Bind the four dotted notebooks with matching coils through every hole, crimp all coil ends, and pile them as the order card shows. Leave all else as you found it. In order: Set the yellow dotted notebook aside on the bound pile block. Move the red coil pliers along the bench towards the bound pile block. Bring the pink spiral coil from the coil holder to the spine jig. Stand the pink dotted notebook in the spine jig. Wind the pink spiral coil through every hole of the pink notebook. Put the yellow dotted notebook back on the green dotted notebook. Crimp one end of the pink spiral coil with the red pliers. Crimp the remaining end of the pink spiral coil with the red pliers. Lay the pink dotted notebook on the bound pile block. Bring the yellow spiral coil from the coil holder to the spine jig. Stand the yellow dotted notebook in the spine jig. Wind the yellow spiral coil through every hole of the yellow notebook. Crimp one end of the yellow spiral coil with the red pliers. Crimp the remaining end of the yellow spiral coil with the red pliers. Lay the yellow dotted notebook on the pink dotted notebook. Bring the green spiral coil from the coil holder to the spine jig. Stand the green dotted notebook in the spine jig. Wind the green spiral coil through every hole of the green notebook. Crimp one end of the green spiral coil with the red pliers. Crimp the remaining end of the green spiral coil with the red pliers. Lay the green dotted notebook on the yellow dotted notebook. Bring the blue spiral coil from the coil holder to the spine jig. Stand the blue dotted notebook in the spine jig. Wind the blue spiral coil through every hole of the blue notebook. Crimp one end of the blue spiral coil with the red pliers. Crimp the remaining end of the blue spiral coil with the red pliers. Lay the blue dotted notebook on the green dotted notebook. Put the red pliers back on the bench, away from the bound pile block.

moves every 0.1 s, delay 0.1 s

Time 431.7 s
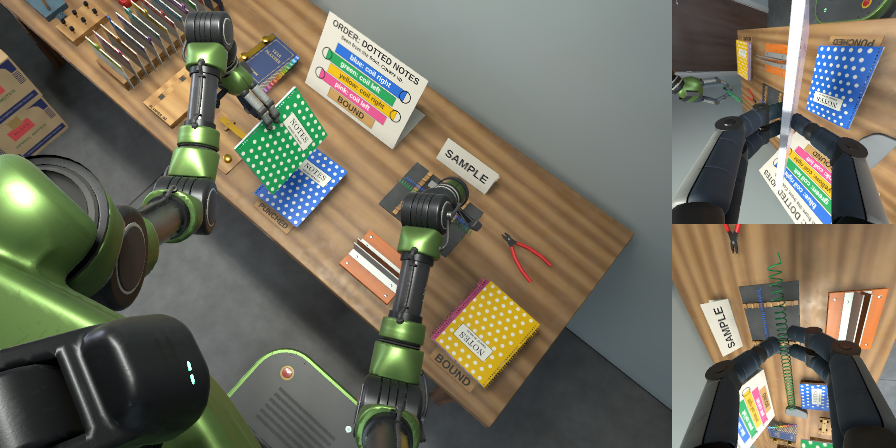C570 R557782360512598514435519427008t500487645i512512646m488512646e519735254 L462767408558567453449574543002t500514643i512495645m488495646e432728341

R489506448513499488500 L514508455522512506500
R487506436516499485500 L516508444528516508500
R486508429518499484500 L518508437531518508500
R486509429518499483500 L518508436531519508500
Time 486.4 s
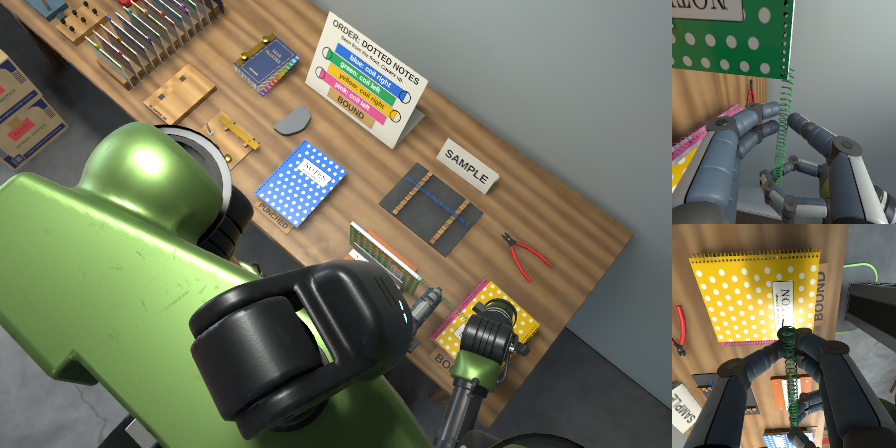C570 R575798299499600501433500426000t500501641i512502645m488502645e530737206 L551793317567514573511401509007t500512644i512488646m488488646e457741303

Rt500499501i500499500m500499500 L500494502473498526500
Rt500508496i500492496m500493496 L500494502469498529500
Rt500517490i500485492m500486492 L501494502468499530500
Ri500484492m500485492 L502494502467499531500
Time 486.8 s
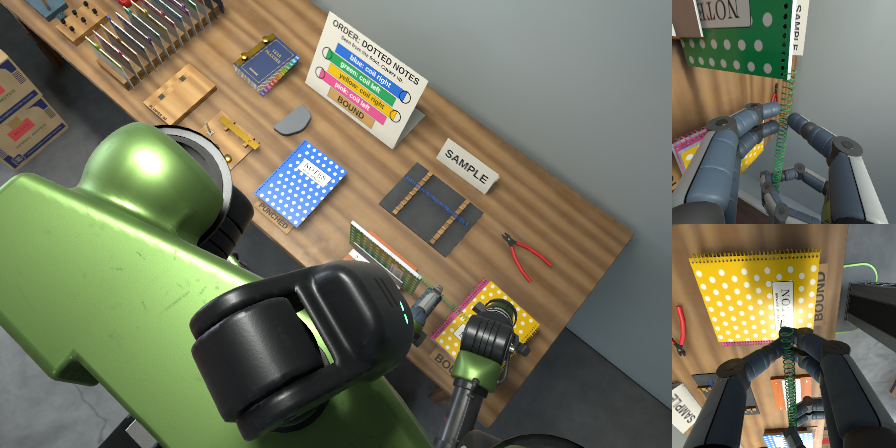C570 R575798299499600501433500426000t500499642i512503645m488503645e530737206 L551793318555553565538415538007t500512644i512488646m488488646e443740310

L503495502467499531500
L504495503466498531500t500491496i500507497m500508497
L504496503466498530500
L504497503466499530500
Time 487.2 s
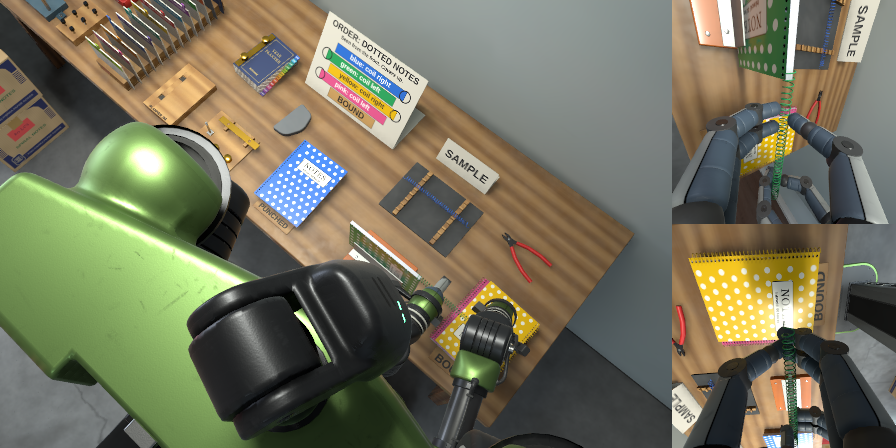C570 R575798299499600501433500426000t500501641i512501645m488502644e530737207 L551792319527589537560454565007t500512644i512488646m488488646e444740306

L504498503466499530500m500509497
L505499503466499531500
L505500504466499531500t500490496i500508497
L504501504466500531500m500510496
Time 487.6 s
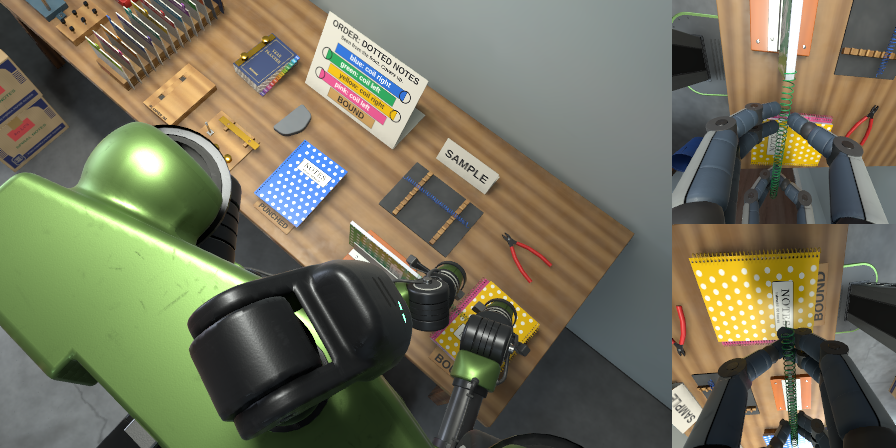C570 R575798299499600501433500426000t500501641i512501645m488502644e530737207 L552792319494600500566504575007t500512644i512488646m488488646e461741304

L503502504466500530500
L503502504466499531500
Rt500512494i500488494m500489495 L502503504466499531500
Rt500505497i500494497m500494497 L502503504466499530500
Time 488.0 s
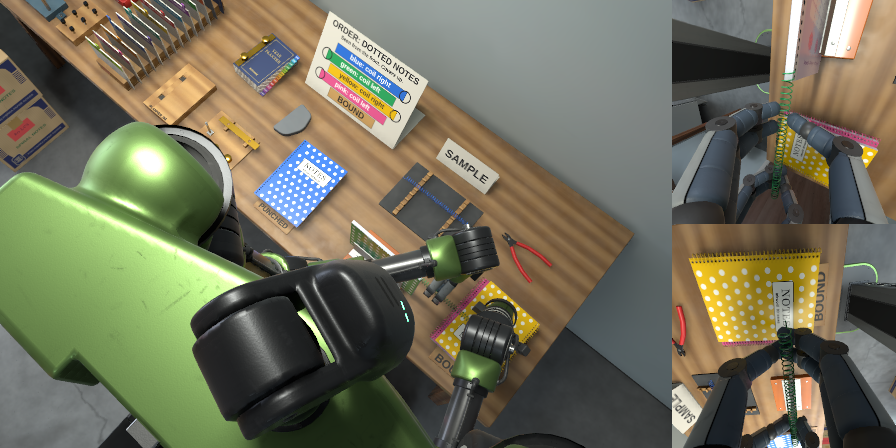C570 R575798299499600500433500426000t500501641i512501645m488502645e530737206 L553792320460584462555555563007t500512644i512488646m488488646e484736311

Rt500499500i500499499m500499500 L501503503470499527500
Rt500495502i500502501m500503501 L501502502475499522500
Ri500502501 L500502501479499519500
L499502500482499516500
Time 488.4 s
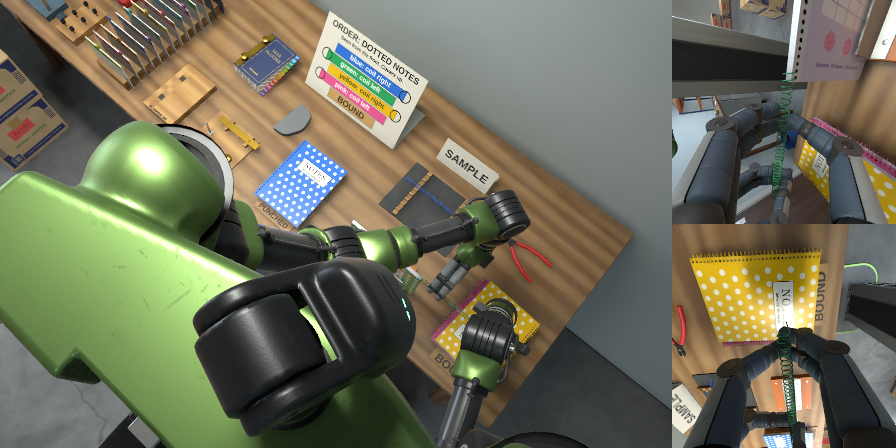C570 R575798300499600500433500426000t500498642i512503646m488504646e530737206 L553792320440551438533586539007t500512644i512488646m488488646e504726321

Rt500497501 L498501500488499511500
Ri500501500 Lt500493497i500507497m500508497
Lt500498499i500502499m500503499
Rt500497501 Lt500501500i500499500m500499500
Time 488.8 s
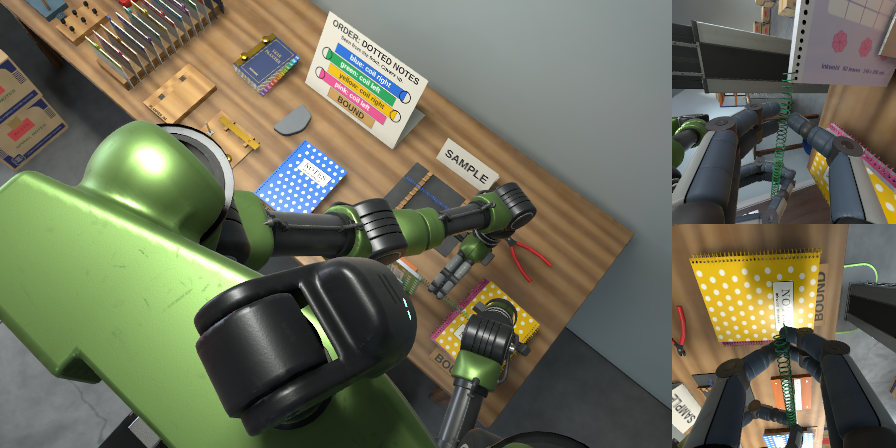C570 R575798299499600501433500426000t500498643i512504646m488505646e530737206 L553792320435534432521594526008t500512644i512488646m488488646e513719326

Lt500502500i500498500m500498500
Rt500497501i500502500 Lt500503500i500496500m500496500
Lt500504500i500495500m500496500
Rt500497501 Lt500506500i500494500m500494500
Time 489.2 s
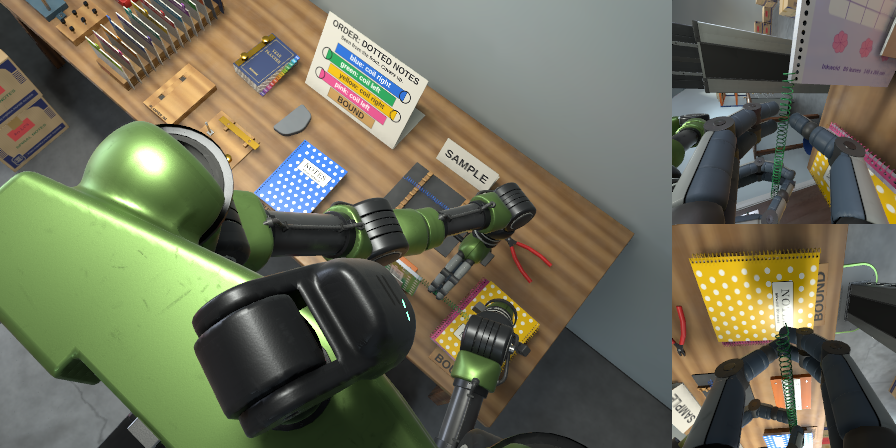C570 R575798299499600501433500426000t500497642i512504646m488505646e530737206 L553792320435534432521594527013t500515644i512485646m488485646e513719325

Lt500505501
Lt500504501
hold
Li500499501
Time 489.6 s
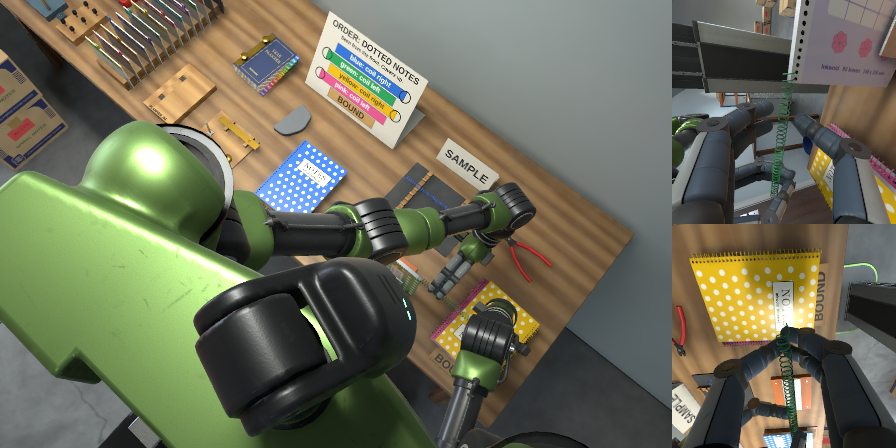C570 R575798299499600501433500426000t500495643i512505646m488506646e530737206 L553793320435534432521594527025t500521645i512479646m488480646e513719325

hold
Rt500503499i500497499m500497499 Lm500499500
Rt500512494i500490496m500490496
Rt500519489i500484492m500484492
Rt500513492i500489494m500489494
Rt500505497i500495497m500495497
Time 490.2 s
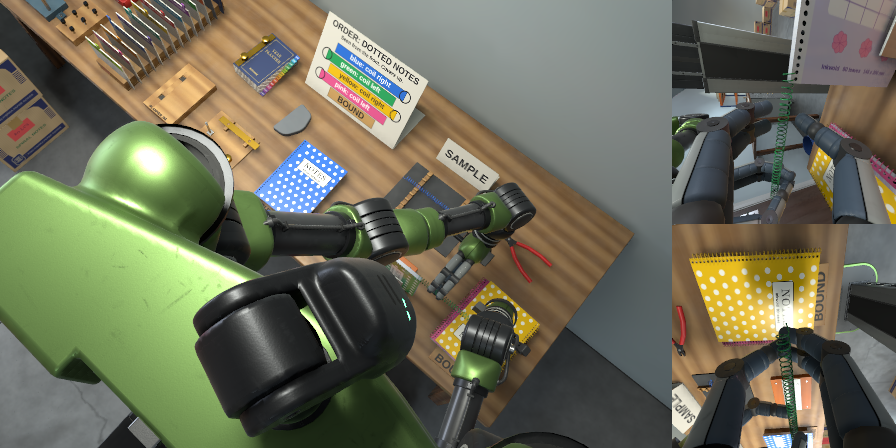C570 R575798299499600501433500426000t500499641i512503645m488503645e530737206 L553793320435534432521594527025t500521645i512479647m488479646e513719325

Rt500501499i500498499m500498499 L499499499503500497500
Rt500489502i500509501m500509501 L498498499508500492500
R499495499t500477503i500521502m500520502 L497496498514500486500
R498487499t500477503i500519502m500518502 L496494497520500480500
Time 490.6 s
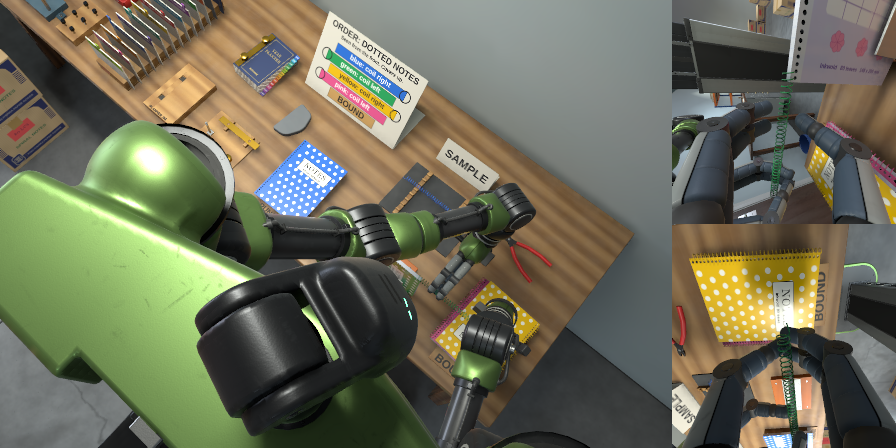C570 R575798299499600500433500426003t500490643i512510646m488510646e530737206 L553793320438544435528590534025t500521645i512479647m488479646e506725322

R498477499t500481502i500518501m500518501 L495493497524500477500
R498465500m500510500 L495493496529500472500
R499454500m500505500 L495492496533500468500
R499453500t500499500i500502500 L495492495536500465500
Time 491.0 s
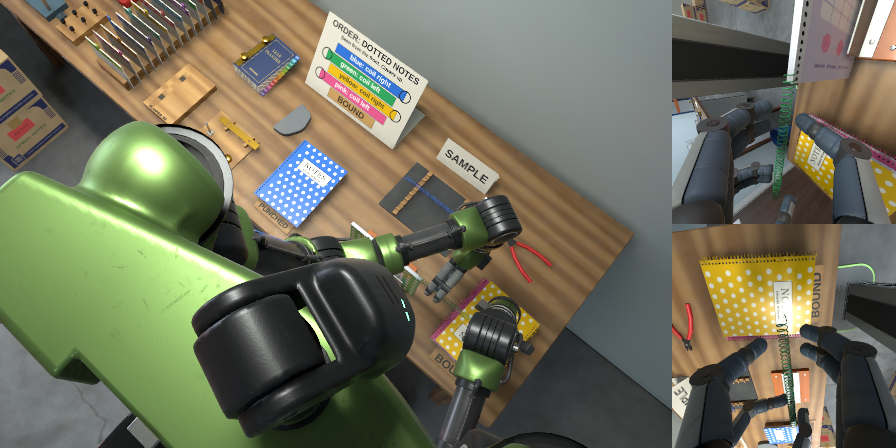C570 R575788299499600501433500426038t500472645i512527647m488526647e530737206 L553792320457578454551563559025t500521645i512479647m488479646e484736311

R499459500 L494492495537500464500
R499473500i500499500 L493493494537500464500
R499485500 L493494493538500464500
Rt500501501 L492496491538500464500
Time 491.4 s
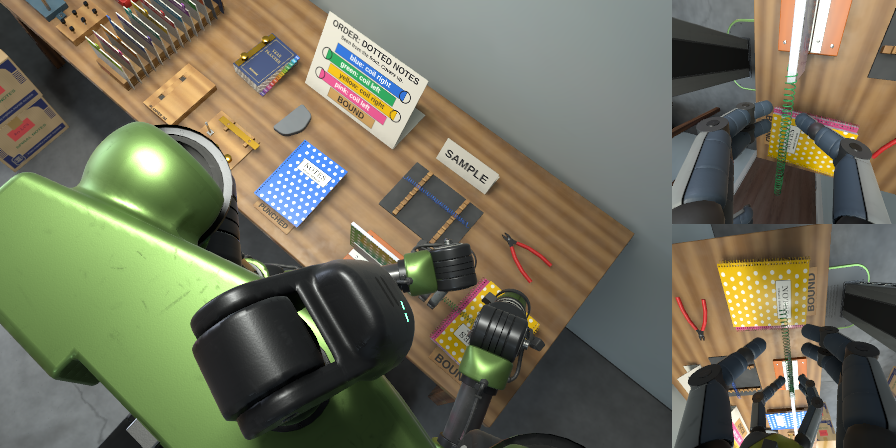C570 R575777299499600501433500426038t500471645i512527647m488527647e531737208 L551790319494600494566508575025t500521645i512479647m488479646e457741303

Ri500499500m500499500 L491498490539501464500
L490499488539501465500
Rt500501500 L490501488539502465500
L491502488540503467500
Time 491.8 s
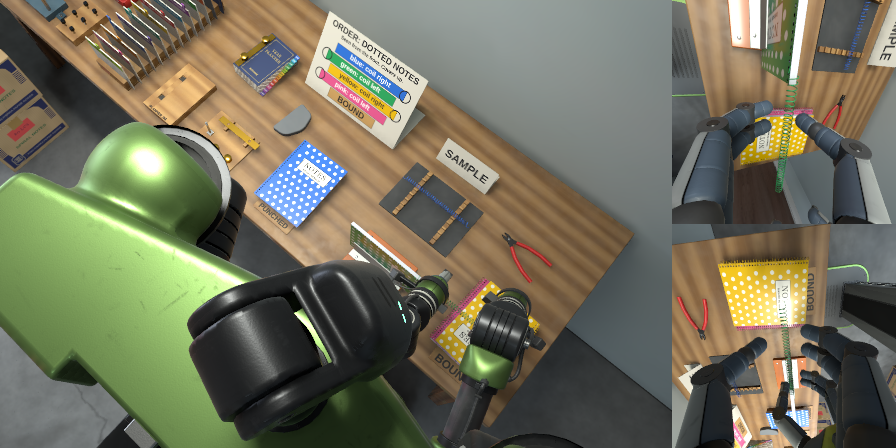C570 R575776299499600501433500426036t500472646i512526647m488526647e531737208 L549789317532587538558451565025t500521645i512479647m488479646e439739309

L492502488542504470500
L494499490543507483500
L497497493544509500500
L499495497542508518500
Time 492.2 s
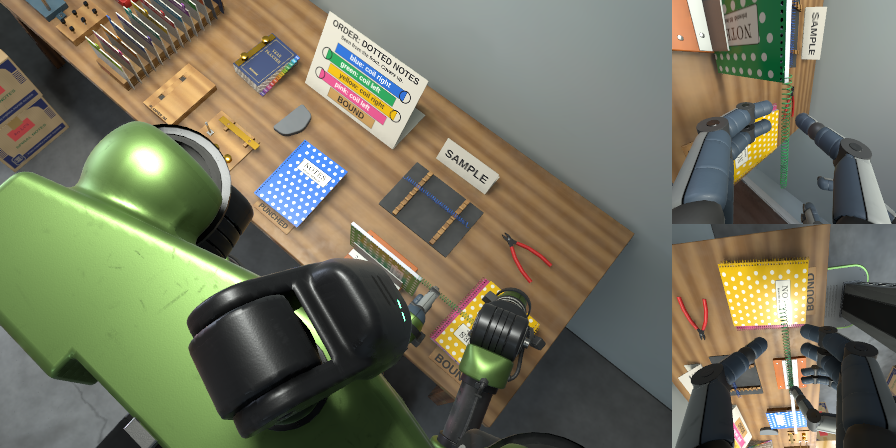C570 R575776299499600500433500426036t500473646i512526647m488526647e531737208 L547789315552550569545415528025t500521645i512479647m488479646e443739312

L499495501541506528500
L499495503539505533500
L498495504538505535500
L498496504538505536500
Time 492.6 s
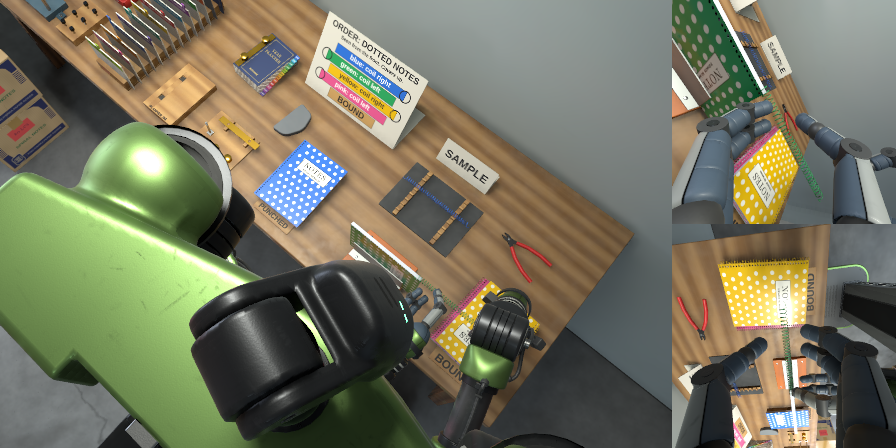C570 R575776299499600501433500426036t500473646i512526647m488526647e531737208 L547787316543531585573433487025t500521645i512479647m488479646e445740310

L498495504538505536500
L498496504537505534500
L498496504535505532500
L502498510528504525500
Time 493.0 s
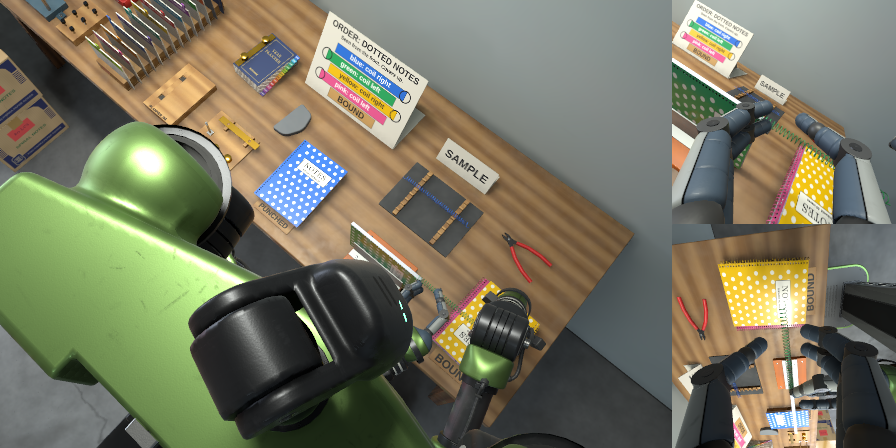C570 R575777299499600501433500426036t500473646i512526647m488526647e531737208 L546785317540509591590478463025t500521645i512479647m488479646e444740311

L505501517519502517500
L506502517510501509500
hold
hold
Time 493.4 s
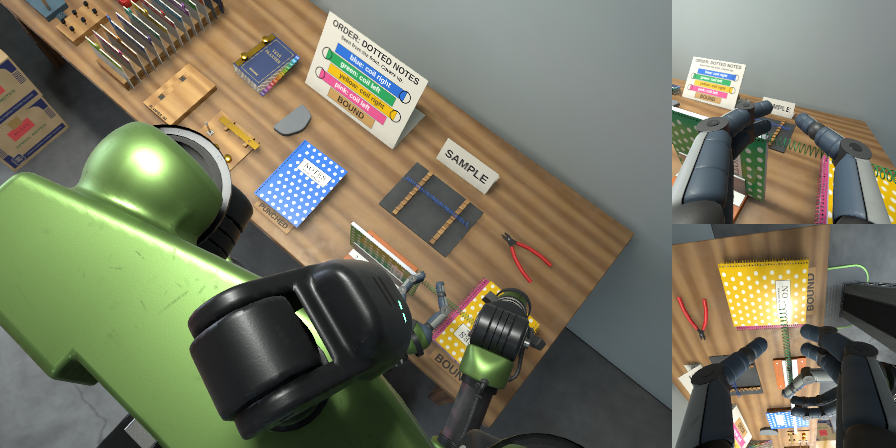C570 R575776299499600501433500426036t500473646i512526647m488526647e531737208 L548785322541500591591500459025t500521645i512479647m488479646e443739310

hold
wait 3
L501504501
L505508505
L514507518500499501500
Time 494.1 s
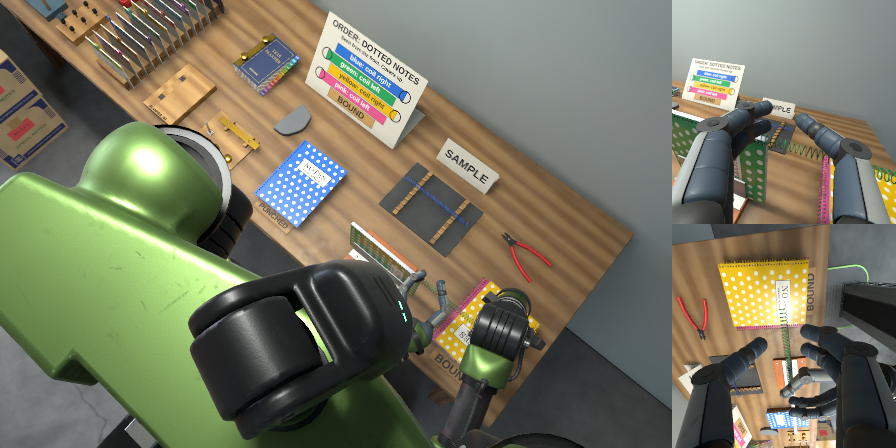C570 R575776299499600501433500426036t500473646i512526647m488526647e531737208 L548786323541500591591499459025t500521645i512479647m488479646e444740309

L523503533
L529500545
L530499547
L521496534
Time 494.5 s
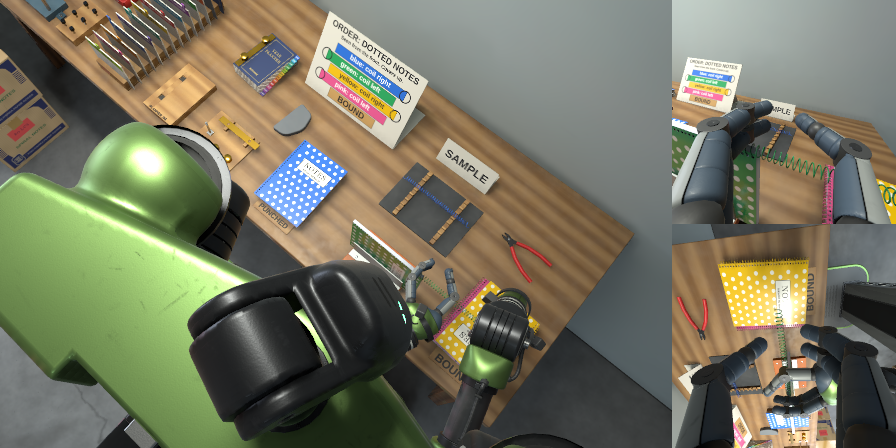C570 R575776299499600501433500426036t500473646i512526647m488526647e531737208 L556787333540500592592500460026t500521645i512479647m488478646e447740305

L508493514
L491493487m500501501
L477495465
L468498452m500501500
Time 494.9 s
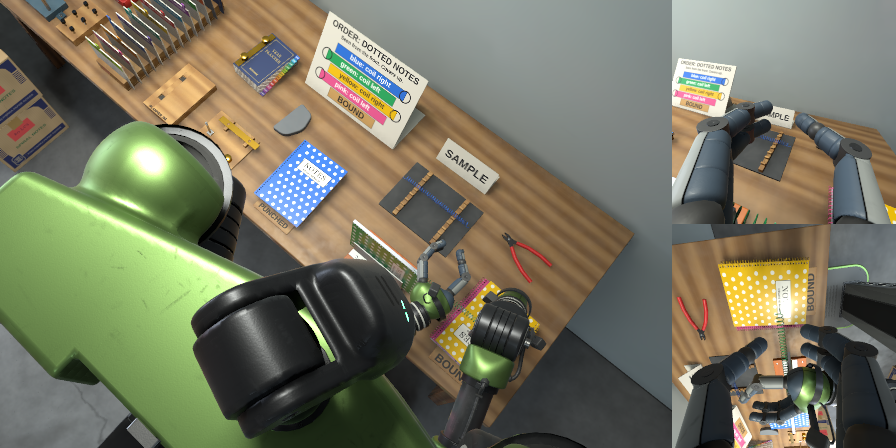C570 R575777299499600500433500426036t500473646i512526647m488526647e531737208 L558785337540501592592500460025t500521645i512479647m488479647e446740305

L467502452
L477505467
L491508487
L508506513m500499500
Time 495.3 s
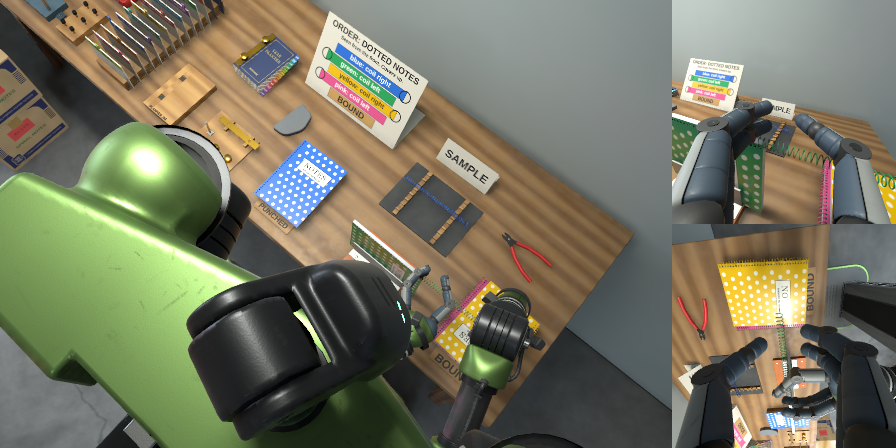C570 R575776299499600501433500426036t500473646i512526647m488526647e531737208 L549786323540500591591500460025t500521645i512479647m488480647e444740309

L522503533
L529500545
L530499547
L521496534
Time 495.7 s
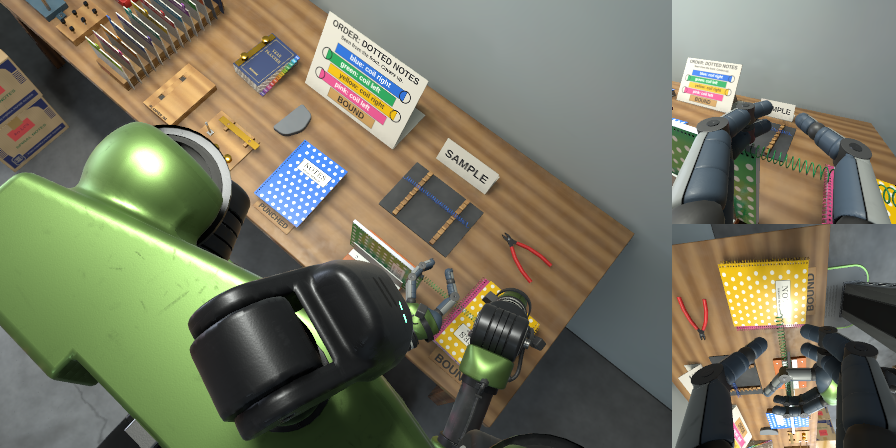C570 R575776299499600501433500426036t500473646i512526647m488526647e531737208 L556787333540500592592501460025t500521645i512479647m488479647e447740305

L509493515
L491493488500501499500
L477495466
L468499452
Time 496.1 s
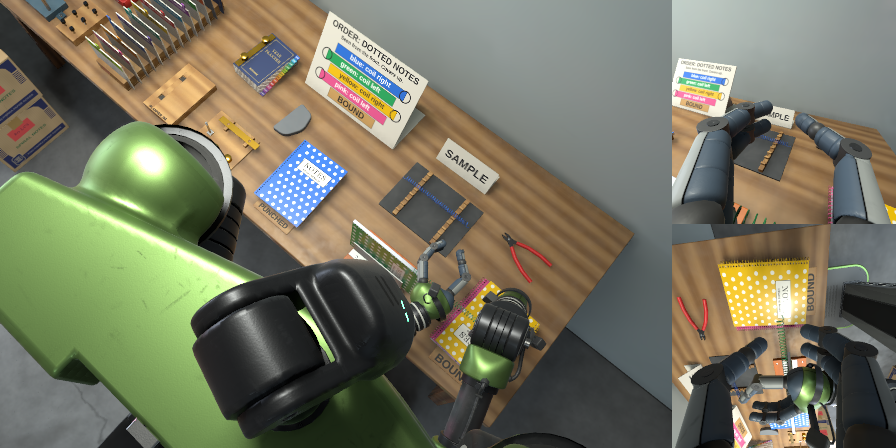C570 R575777299499600500433500426036t500473646i512526647m488526647e531737208 L558785337540501592592500460026t500521645i512479647m488479647e446740306

L467502452
L477505467
L491507488
L509506513
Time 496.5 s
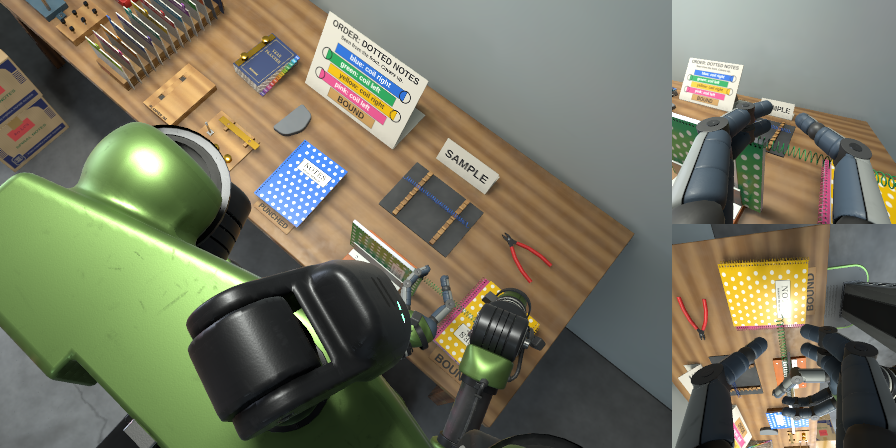C570 R575776299499600501433500426036t500473646i512526647m488526647e531737208 L549786323541500591591500459026t500521645i512479647m488479647e444740309

L522502533
L529500545
L530499547m500501500
L521497534
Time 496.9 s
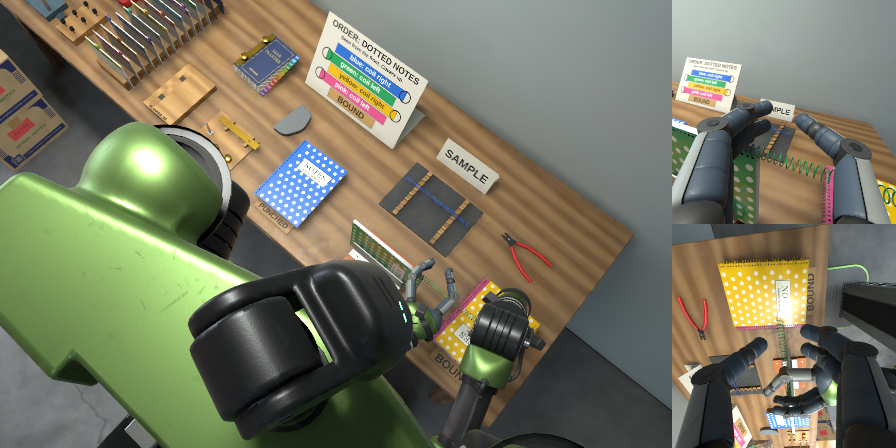C570 R575776299499600501433500426036t500473646i512526647m488526647e531737208 L555787333540500592592500460026t500521645i512479647m488478647e447740305

L509494514
L491493487
L477495466
L468498453
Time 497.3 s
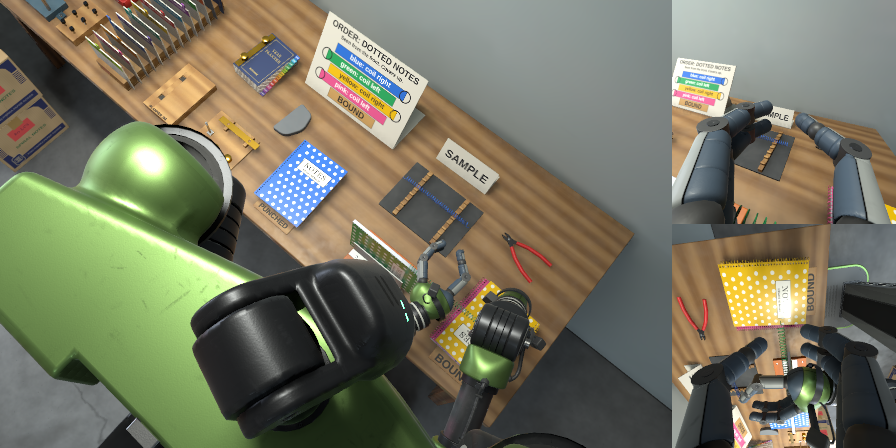C570 R575777299499600500433500426036t500473646i512526647m488526647e531737208 L558785337540501591591500460025t500521645i512479647m488479647e446740306

L467502452
L477505467
L491508487
L509506513
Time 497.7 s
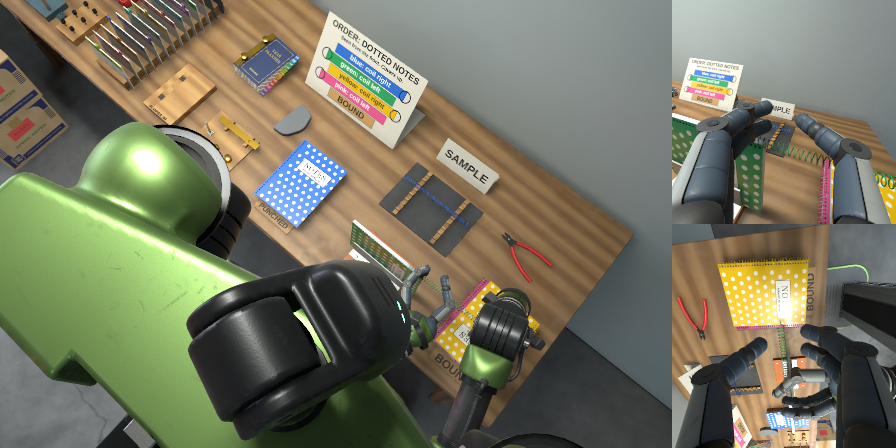C570 R575776299499600501433500426036t500473646i512526647m488526647e531737208 L549786323541500591591500459025t500521645i512479647m488479647e444740309

L522502533
L529500545
L530499547
L521496534
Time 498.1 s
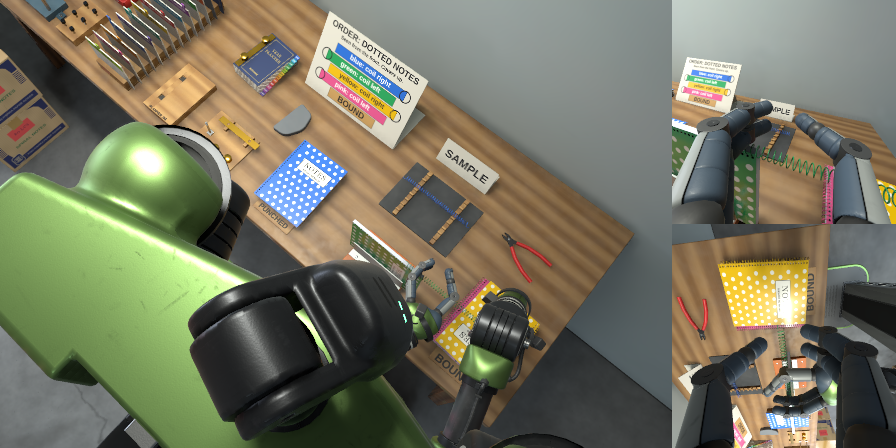C570 R575776299499600501433500426036t500473646i512526647m488526647e531737208 L555787333540500592592500460025t500521645i512479647m488479647e447740305

L509494515
L491493488
L477495466
L468498452
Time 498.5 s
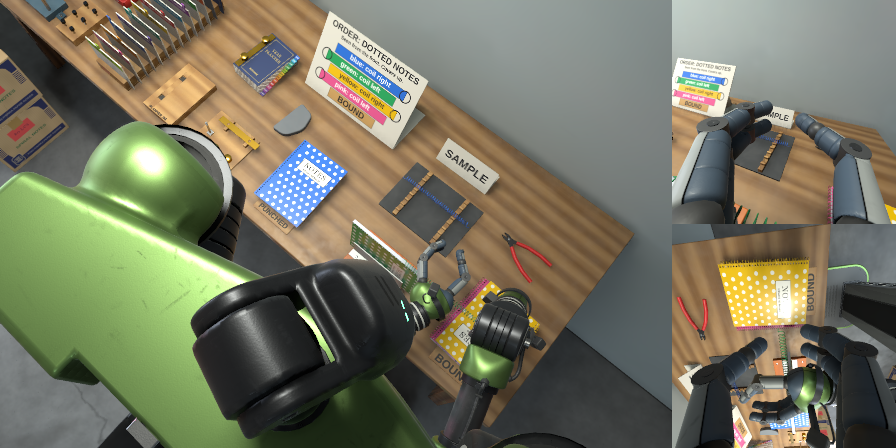C570 R575777299499600500433500426036t500473646i512526647m488526647e531737208 L558785337540501591591500460025t500521645i512479647m488479647e446740306

L467501451
L476502465
hold
hold
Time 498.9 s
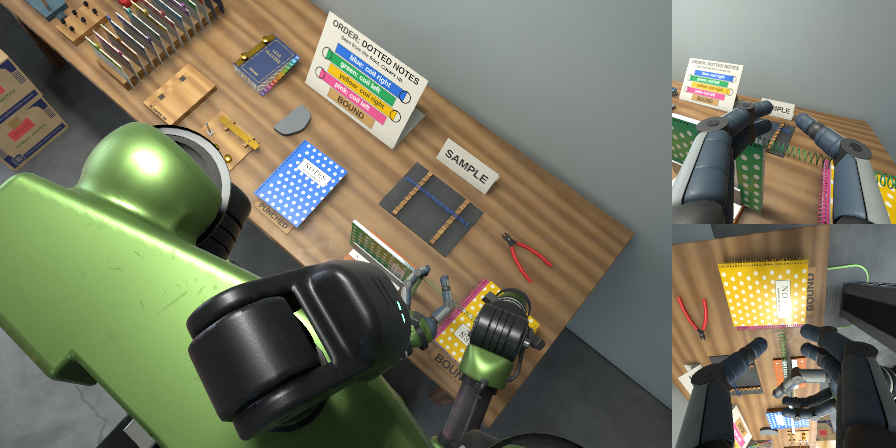C570 R575776299499600501433500426036t500473646i512526647m488526647e531737208 L548785323541500591591500459025t500521645i512479647m488479647e443740310

hold
hold
hold
hold
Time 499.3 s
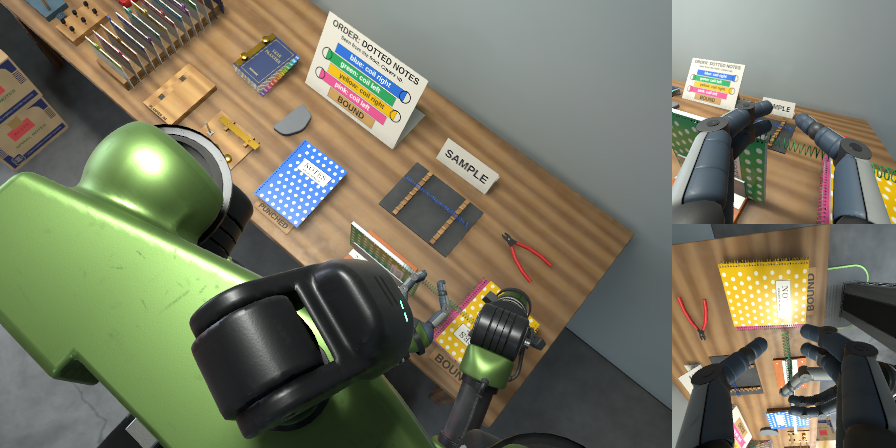C570 R575777299499600501433500426036t500473646i512526647m488526647e531737208 L548786322540500591591500460025t500521645i512479647m488479647e444740310

hold
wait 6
L500503501
L503506505
L512505518
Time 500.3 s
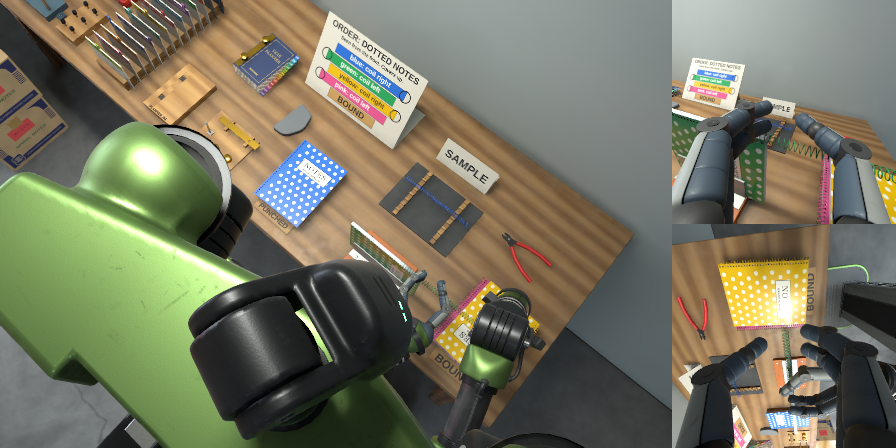C570 R575776299499600501433500426036t500473646i512526647m488526647e531737208 L548786323541500591591500459025t500521645i512479647m488479647e444740309

L522502533
L529500545
L530499547
L521496534
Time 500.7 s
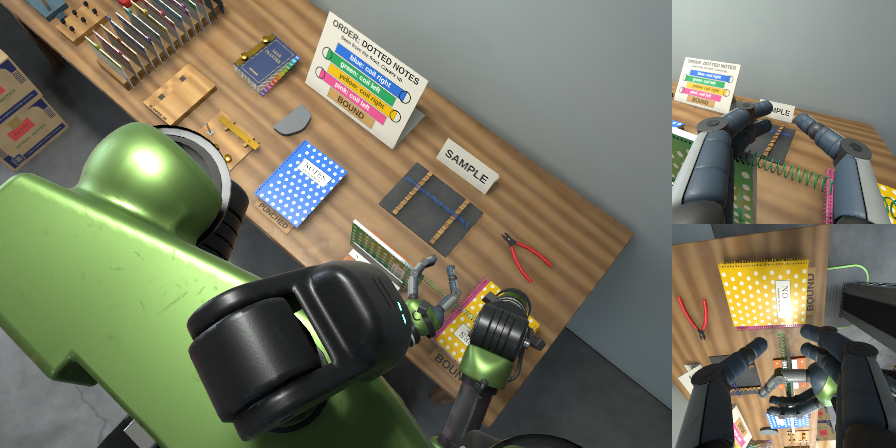C570 R575776299499600501433500426036t500473646i512526647m488526647e531737208 L557787335540500592592500460025t500521645i512479647m488479647e447740305

L508493514m500499500
L491493487
L477495466
L468499453
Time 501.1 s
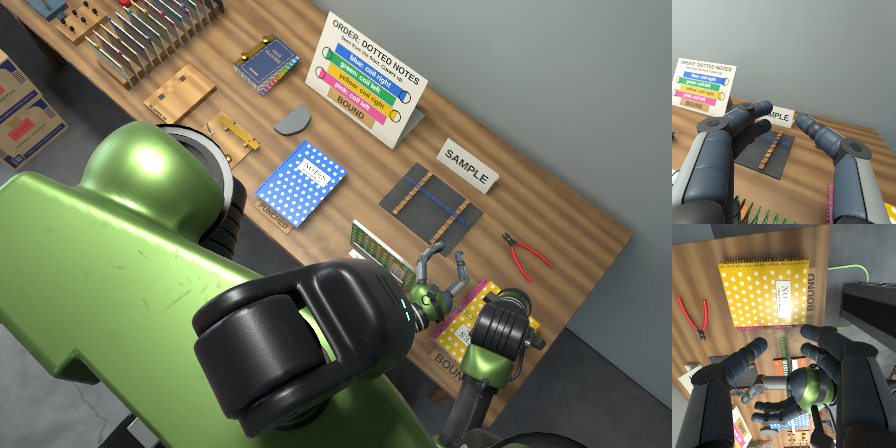C570 R575777299499600500433500426036t500473646i512526647m488526647e531737208 L557785335540501591591500460026t500521645i512479647m488479647e446740306

L467502452
L477505467m500501500
L491508487
L509506514
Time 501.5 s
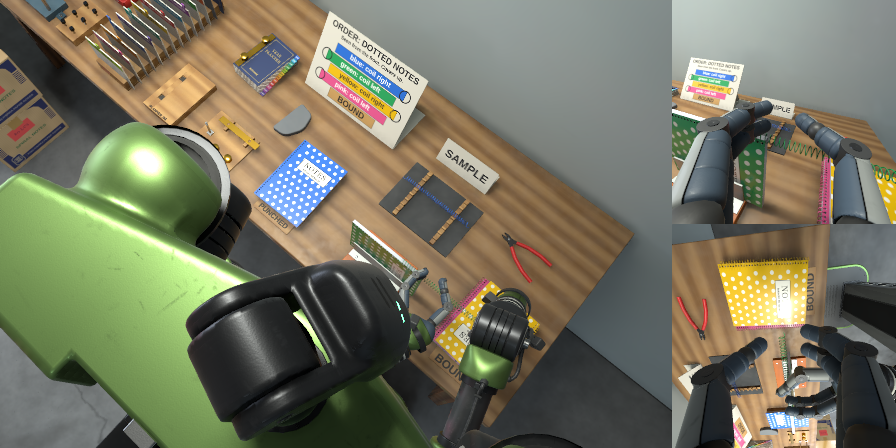C570 R575776299499600501433500426036t500473646i512526647m488526647e531737208 L548786323541500591591500459025t500521645i512479647m488479647e444740309

L522503533
L529500545
L530499546
L521496534
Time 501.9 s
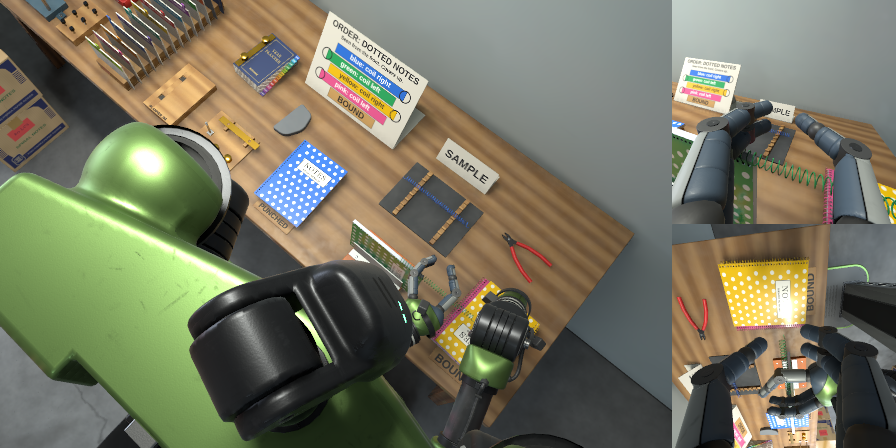C570 R575776299499600501433500426036t500473646i512526647m488526647e531737208 L557787335540500592592500460025t500521645i512479647m488479647e447740305

L509493515
L491493488
L477495466
L468499452
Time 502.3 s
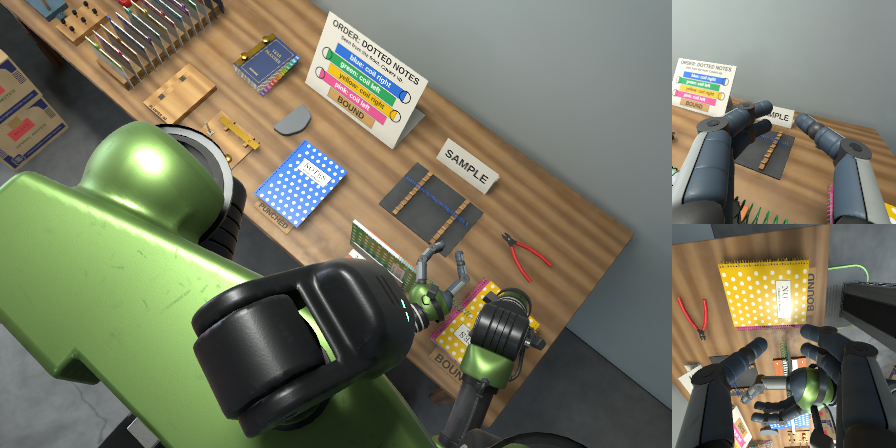C570 R575777300499600500433500426036t500473646i512526647m488526647e531737208 L557785335540501591591500460025t500521645i512479647m488479647e446740306

L467502452
L477505467
L491508487
L509506513
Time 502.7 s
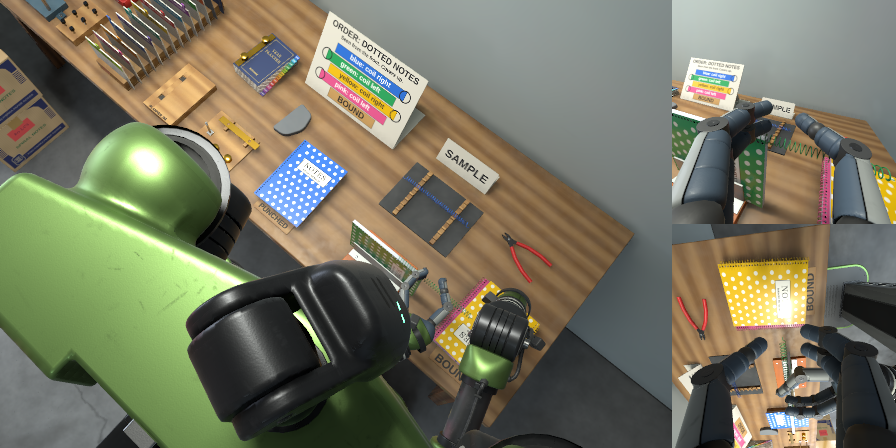C570 R575776299499600501433500426036t500473646i512526647m488526647e531737208 L548786323541500591591500459025t500521645i512479647m488479647e444740309

L522502533
L529500545
L530499547
L521496534
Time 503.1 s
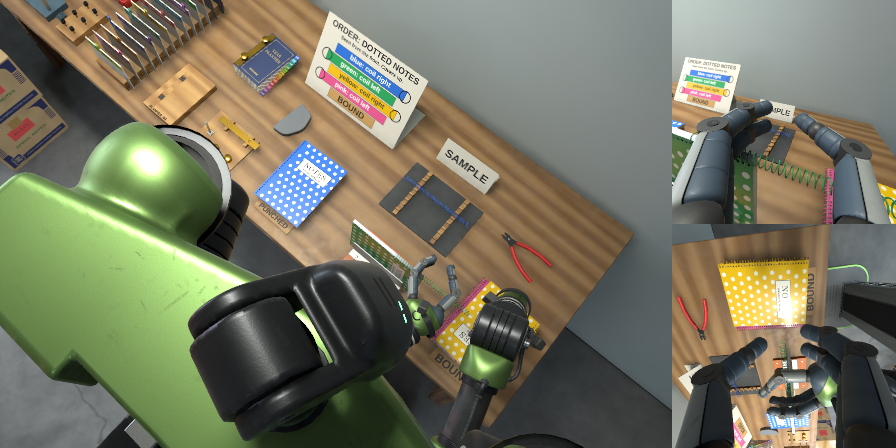C570 R575776299499600501433500426036t500473646i512526647m488526647e531737208 L557787335540500592592500460025t500521645i512479647m488479647e447740305

L509493515
L491493487
L477495466
L468499452
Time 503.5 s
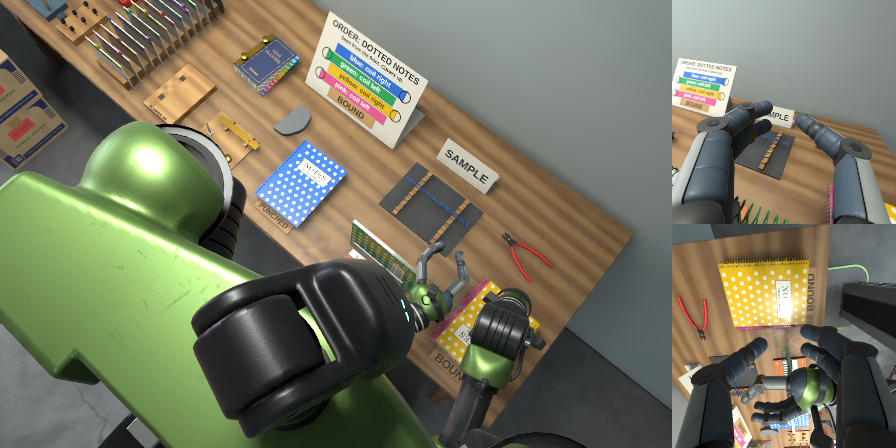C570 R575777299499600500433500426036t500473646i512526647m488526647e531737208 L557785335540501591591500460025t500521645i512479647m488479647e446740306

L467502452
L478505467
L491508488
L509506514
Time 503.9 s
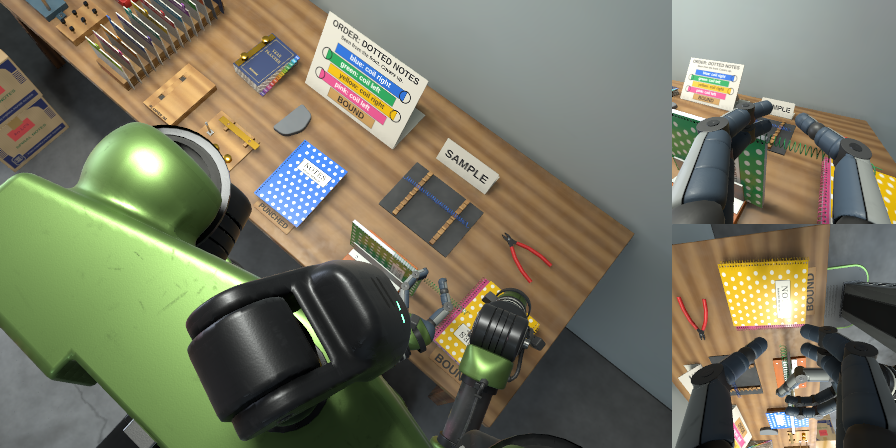C570 R575776299499600501433500426036t500473646i512526647m488526647e531737208 L548786323541500591591500459025t500521645i512479647m488479647e444740309

L522503533
L529500545
L530499546
L521496533
